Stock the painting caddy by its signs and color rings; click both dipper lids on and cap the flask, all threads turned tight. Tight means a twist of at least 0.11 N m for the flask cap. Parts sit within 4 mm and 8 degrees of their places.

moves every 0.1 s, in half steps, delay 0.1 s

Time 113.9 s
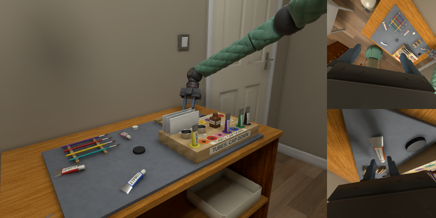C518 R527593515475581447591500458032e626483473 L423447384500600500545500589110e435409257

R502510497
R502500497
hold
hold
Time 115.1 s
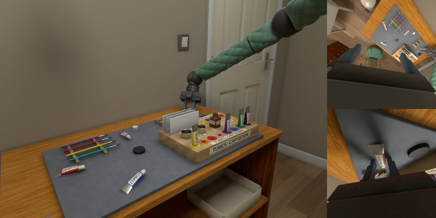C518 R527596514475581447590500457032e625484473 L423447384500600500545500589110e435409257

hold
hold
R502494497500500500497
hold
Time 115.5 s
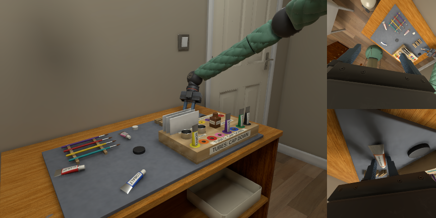C518 R527596515475581447591500457026e625484473 L423447384500600500545500589110e435409257

R502496497500500500497
hold
R500496497502500501497
hold
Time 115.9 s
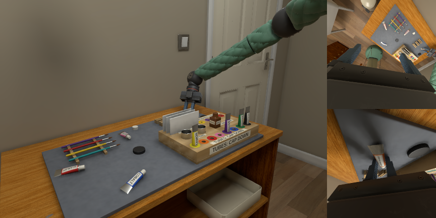C518 R527596514475581447591500457022e625484473 L423447384500600500545500589110e435409257

hold
R502484497
R502464497
R504440495
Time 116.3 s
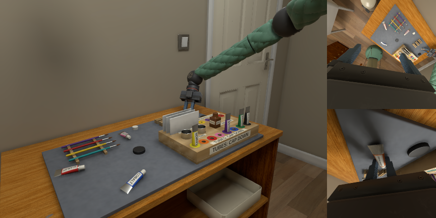C518 R527593514475581447591501457022e627482473 L423447384500600500545500589110e435409257

R504422488504496498500
R505416469512490494500
R508412449524482491500
R512422427534472488500e538442506
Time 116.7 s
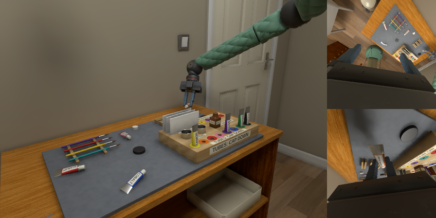C518 R528577509481586453593501464022e637471475 L423447384500600500545500589110e435409257

R515438412541466488500e532452504
R513452401548462488500e523464502
R513464398552460491500
R510468398551460495500
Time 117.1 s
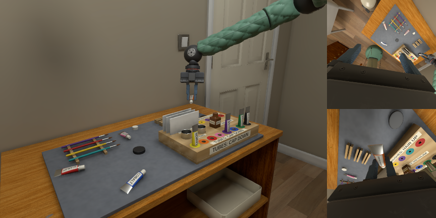C518 R531567490497598482599501490022e647461475 L423447383500600500545500589110e435409257

R511470401551460498500
R509468400553460502500
R505466399552460506500
R503464398552460511500
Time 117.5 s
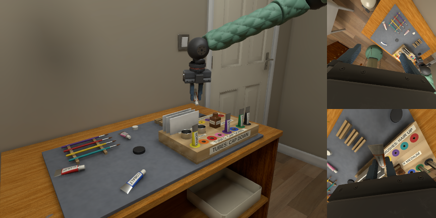C518 R533561469496598519598501519022e652459474 L423447384500600500545500589110e435409257

R502464400549460514500
R500464396549460518500
R498462394549458521500
R493464395548458526500e476526502
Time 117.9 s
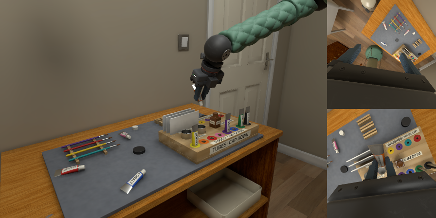C518 R532554448474584548588500547022e652461473 L423447384500600500545500589110e435409258

R485468395546458532500
R485486395544460535500
R495518399536464532500
R503550418527472525500
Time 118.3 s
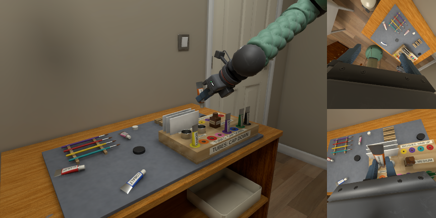C518 R530552427443558558572501570022e647471473 L423447384500600500545500589110e435409258

R507572450515484513500e462558494
R506580475
R502574491503498502500
R502558497
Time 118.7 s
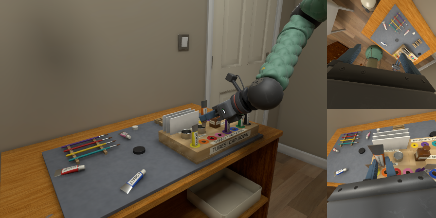C518 R531567420436550557567500575022e641482471 L423447384500600500545500589110e435409258

R501540498500500500500
R502524497
hold
hold
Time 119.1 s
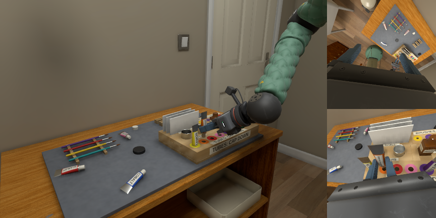C518 R531574420435550557567500575022e639485471 L423447384500600500545500589110e435409258

hold
R501504498
R502512497
R502516497
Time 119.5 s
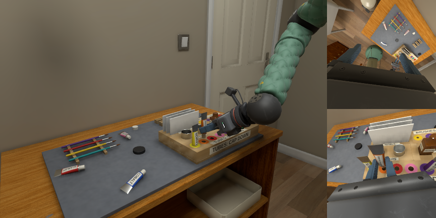C518 R531575420435551557567500575022e639486470 L423447384500600500545500589110e435409258

R502512497
R501510498e484504501
R501510496
R500512497
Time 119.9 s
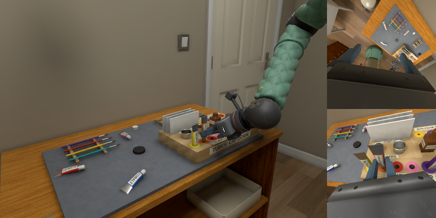C518 R531578420435550557567500575022e638487470 L423447384500600500545500589110e435409258

R501514496
R501514498
R501514498
R501508498
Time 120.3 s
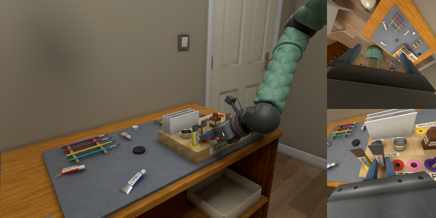C518 R531582420436551557567500575022e637489470 L423447384500600500545500589110e435409258

hold
hold
R501498498501500498513
hold
R502498497500500500500
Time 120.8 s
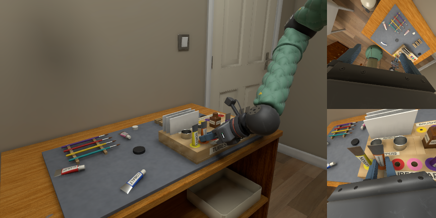C518 R531582420436551558567500575023e636489470 L423447384500600500545500589110e435409258

hold
hold
R500496497
hold
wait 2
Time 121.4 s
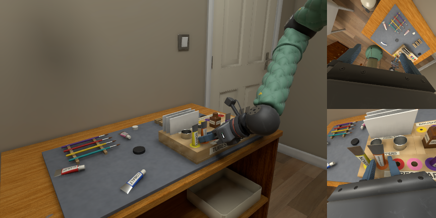C518 R531582420436551557567500575035e636489470 L423447384500600500545500589110e435409258

R514488488
R526476475
R536460464
R530446463498498499500e509480504
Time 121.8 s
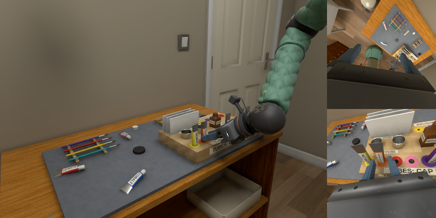C518 R536578416436551557567500575035e639488470 L423447384500600500545500589110e435409258

R505430469495494494500
R468424479489492487500
R434440481484486478500
R411462479480480470500
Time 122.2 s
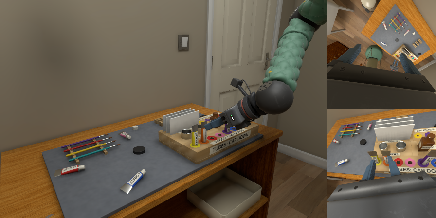C518 R531565411437560549562500579035e639481472 L423447383500600500545500589110e435409258

R398484480478478466500e424476516
R395500477476478465500e406484513
R395508477477476463500e394486509
R399512475478476462500e388490504
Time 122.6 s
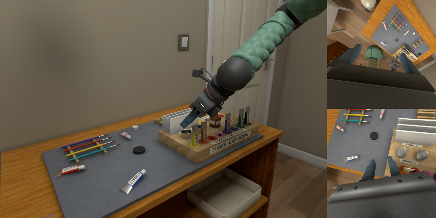C518 R509565407449581529548499588035e622478474 L422447384500600500545500589110e435409258

R401512477481476461500e377488499
R401512477482476460500
R401512479485478459500
R401510479485478459500
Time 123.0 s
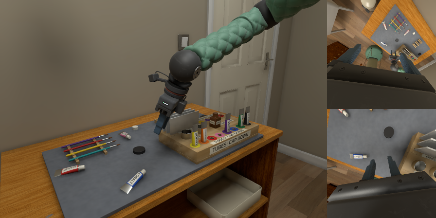C518 R488568403471595511532499595035e596476473 L423447384500600500545500589110e435409258

R405510480488478459500
R404508482489476457500e350494457
R403508481492476457500
R404508482494478458500
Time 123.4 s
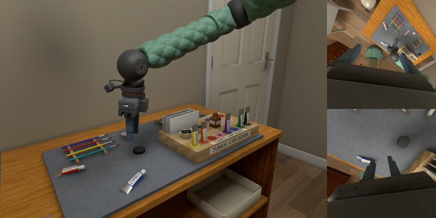C518 R467570400499600501516499599035e568474466 L423447384500600500545500589110e435408258

R404508482496478458500
R402504485496476458500
R403506486499476457500
R408510487502478460500e351520375
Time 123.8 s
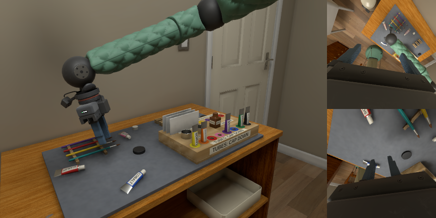C518 R447573398530595500499500600035e539476448 L422447384500600500545500589110e435408258

R412514488506478462500e359522361
R419518492506480465500e370530350
R433526493504482471500e385540349
R449532495505486479500
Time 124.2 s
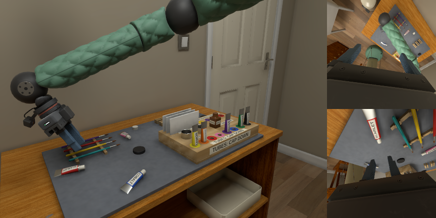C518 R429577396553584507485501599035e514480423 L422447383500600500545500589110e435408258

R471536499507492488500
R490534500505496494500
R502522504
R506508502
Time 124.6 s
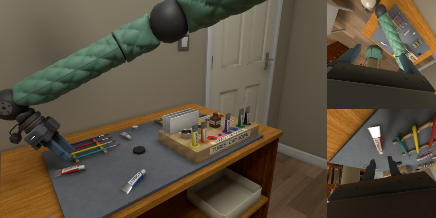C518 R424583395559580511481500598035e507485410 L422447383500600500545500589110e435408258

hold
hold
R506520502500500503497
R507540500
